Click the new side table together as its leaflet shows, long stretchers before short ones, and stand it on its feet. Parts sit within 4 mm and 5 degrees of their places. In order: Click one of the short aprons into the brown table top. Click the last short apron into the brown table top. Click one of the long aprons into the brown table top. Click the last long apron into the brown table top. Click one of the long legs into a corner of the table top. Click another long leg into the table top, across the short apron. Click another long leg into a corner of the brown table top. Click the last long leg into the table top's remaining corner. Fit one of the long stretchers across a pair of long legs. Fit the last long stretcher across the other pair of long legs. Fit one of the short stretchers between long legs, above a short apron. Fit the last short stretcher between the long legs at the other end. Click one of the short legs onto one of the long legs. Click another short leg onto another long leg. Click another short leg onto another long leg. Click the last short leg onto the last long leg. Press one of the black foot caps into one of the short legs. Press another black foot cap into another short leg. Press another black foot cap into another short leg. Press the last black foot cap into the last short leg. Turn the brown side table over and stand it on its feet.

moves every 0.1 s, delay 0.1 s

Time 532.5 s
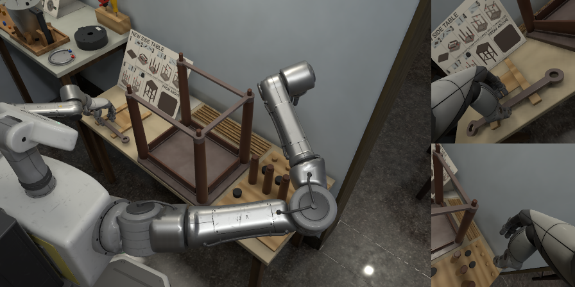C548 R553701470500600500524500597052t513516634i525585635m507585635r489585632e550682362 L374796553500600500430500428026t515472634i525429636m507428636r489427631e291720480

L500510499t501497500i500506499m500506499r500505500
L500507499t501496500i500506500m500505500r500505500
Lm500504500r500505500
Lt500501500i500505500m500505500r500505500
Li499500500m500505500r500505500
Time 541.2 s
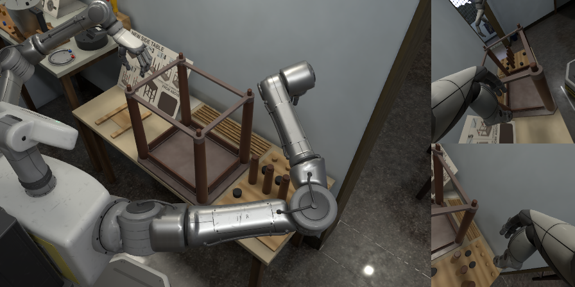C548 R553701470500600500524500597052t513516634i525585635m507585635r489585632e550682362 L419712536500600498404500530048t513483634i525418635m507418635r489417631e329684502

L447521508501470500500
L446521508501471500500t500502500r500496500
L447521508500471500500
L448520508500471500500e457493471
L451519507500473500500e462492471
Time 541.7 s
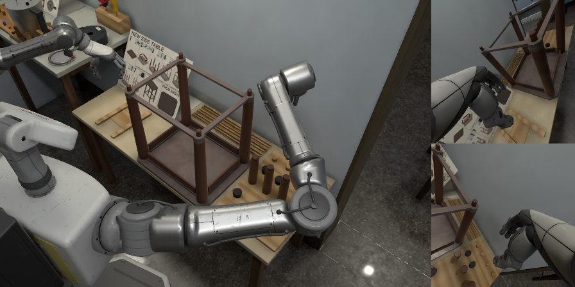C548 R553701470500600500524500597052t513516634i525585635m507585635r489585632e550682362 L392724541500600499403500475064t512490634i525409635m507409635r488408631e297685489

L458516506501477500500e472492476
L467513505501482501500e480496482
L477509503500487501500e488500489
L486505501500492500500e494499494
L493503500500496500500
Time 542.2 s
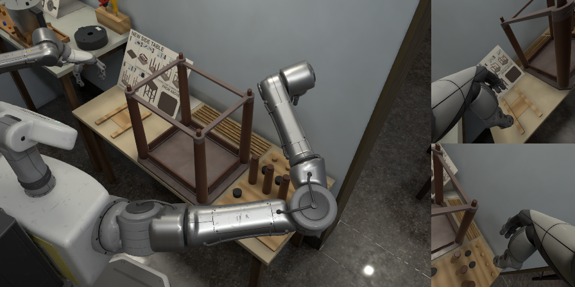C548 R553701470500600500524500597052t513516634i525585635m507585635r489585632e550681362 L374731544500600500418500443064t512490634i525409635m507409635r488408631e282682477

L498500500
hold
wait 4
L501499499
hold
hold
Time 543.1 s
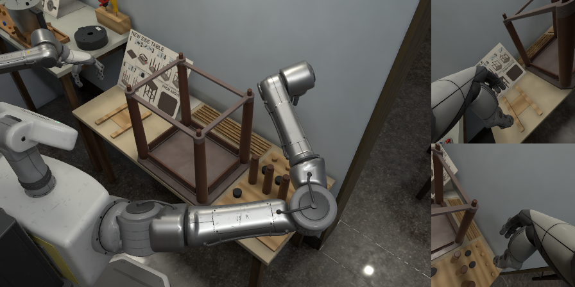C548 R553701470500600500524500597052t513516634i525585635m507585635r489585632e550682362 L373731544500600500419500442064t512490634i525409635m507409635r488408631e281681476

hold
R500497499 L500497499
R500490499e500493503 L500490499e501493502
R499482499e500483502 L499482499e501483502
R499476499e500477502 L499476499e501477502
R499475498e500477502 L499476498e502477502
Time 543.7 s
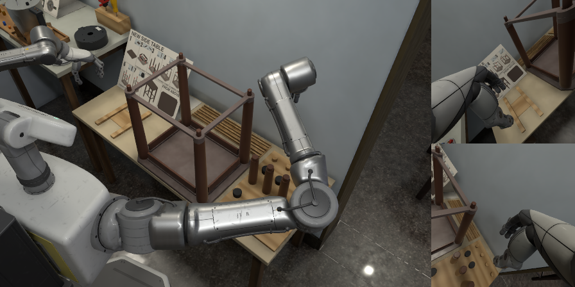C548 R553698470500600500524500597052t513516634i525585635m507585635r489585632e550678362 L373727544500600500419500442064t512490634i525409635m507409635r488408631e282677476

R500478499e500480503 L500478499e502480502
R500485499e500487503 L500485499e502487502
Re500496503
hold
hold
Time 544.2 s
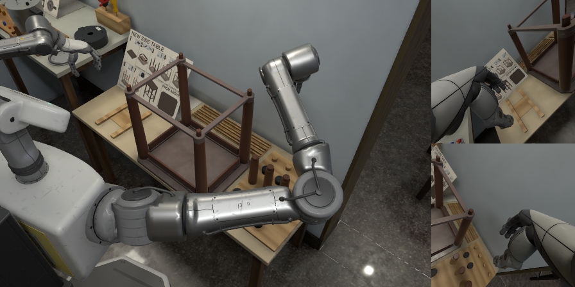C548 R553689470500600500524500597052t513516634i525585635m507585635r489585632e550669362 L373719544500600500419500442064t512490634i525409635m507409635r488408631e282668476

hold
hold
B501504495
B503515485
B506528471
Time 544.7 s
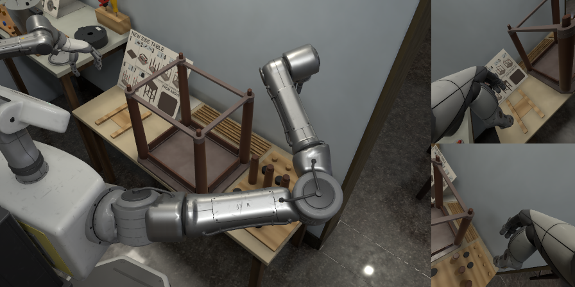C548 R554689468500600500525500597052t513516634i525585635m507585635r489585632e549669361 L374718545500600500418500442064t512490634i525409635m507409635r488408631e282668477

B510540459
L497501502500500500500 B513549448
B515557440
B516561436
B517562435
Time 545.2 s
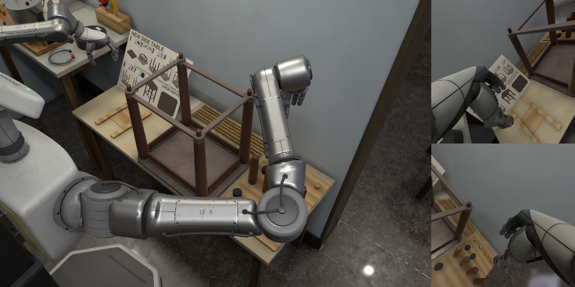C548 R551689455500600500542500591052t513516634i525585635m507585635r489585632e530669351 L388719562500600500409500458064t512490634i525409635m507409635r488408631e285669508

L499499499 B516559437
B514554442
B512546451
B509536462
B506523475
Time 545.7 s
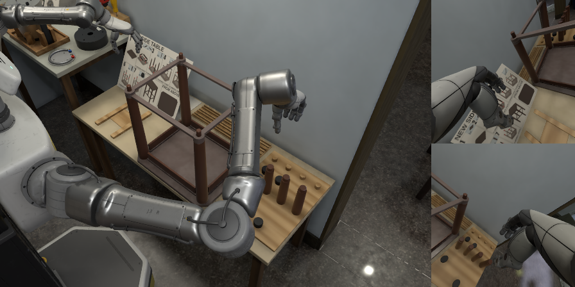C548 R545689441500600500560500580052t513516634i525585635m507585635r489585632e502669342 L408719579500600500403500478064t512490634i525409635m507409635r488408631e297668549

B502510489
hold
hold
hold
hold
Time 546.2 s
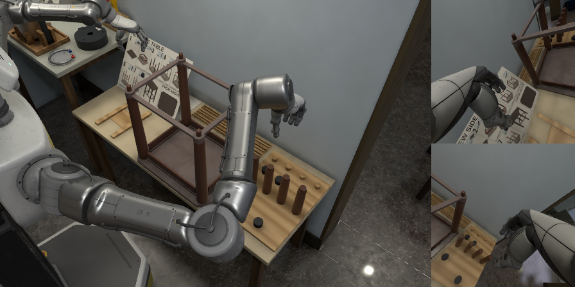C548 R544689437500600500562500578052t513516634i525585635m507585635r489585632e496669341 L412718580500600500402500481064t512490634i525409635m507409635r488408631e300668557

R499499501
hold
hold
R498508504500496500500
R496519510500491500500
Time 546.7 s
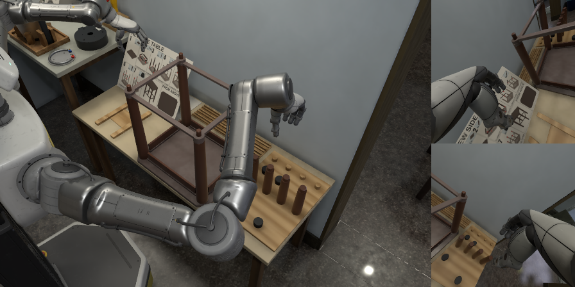C548 R544689438500600500562500579052t513516634i525585635m507585635r489585632e497669341 L411719581500600500402500481064t512490634i525409635m507409635r488408631e300668557

R493533518500485500500
R491544524500481500500
R490552528500478500500
R489555530501476500500
R489555531501475500500
